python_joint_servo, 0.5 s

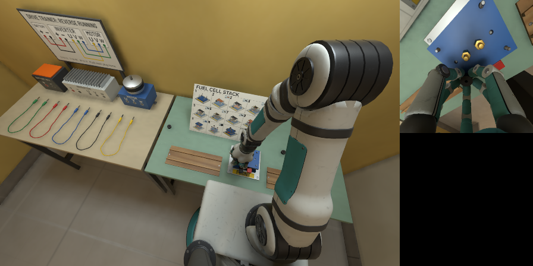R joints -15 29 141 1 10 -162, 367 82 92, 0 0 -100, -100 8 0, 23, tips 0 -20 146, 19 -6 146, 12 16 146, -11 16 146, -19 -6 147. Torso joints 839. Base. Camera 7 205 909, 50 13 -86, 25 -97 0
arm.servo_j([-0.256, 0.507, 2.456, 0.020, 0.177, -2.829])
arm.gripper.move(0.023)
arm.move_thumb(0.000, -0.020, 0.146)
arm.move_index(0.019, -0.006, 0.146)
arm.move_middle(0.012, 0.016, 0.146)
arm.move_ring(-0.011, 0.016, 0.146)
arm.move_little(-0.019, -0.006, 0.147)
torso.move(0.839)
base.move(0.000, 0.000, 0.000)

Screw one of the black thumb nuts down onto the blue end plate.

arm.servo_j([-0.255, 0.510, 2.456, 0.007, 0.173, -1.799])
arm.gripper.move(0.005)
arm.move_thumb(0.000, 0.000, 0.134)
arm.move_index(-0.008, 0.003, 0.126)
arm.move_middle(-0.006, -0.008, 0.126)
arm.move_ring(0.006, -0.008, 0.125)
arm.move_little(0.010, 0.003, 0.125)
